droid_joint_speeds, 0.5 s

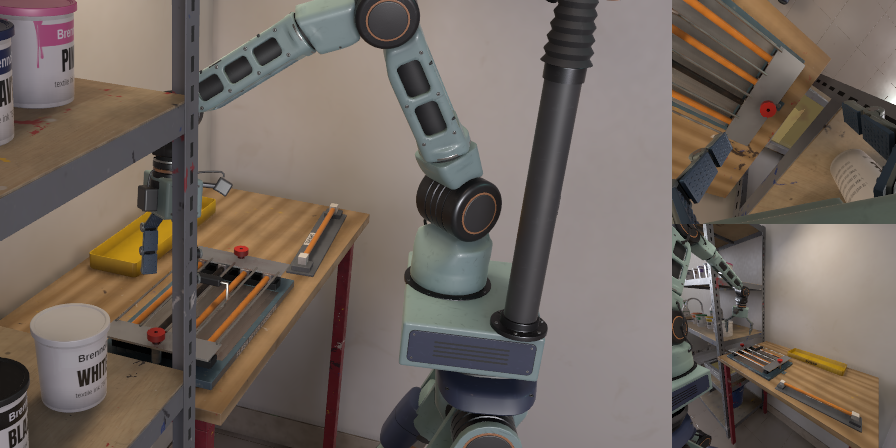R joints -38 24 -31 106 28 54 132, 479 153 145, 0 18 -98, -64 75 14, 138. Torso joints 386. Base. Camera 124 1335 795, 7 -92 -39, -99 -11 7

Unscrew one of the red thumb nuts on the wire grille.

[-0.13, 0.29, -0.10, -0.19, -0.16, 0.00, 0.30, 0.00, 0.000, 0.000, 0.000, 0.000]
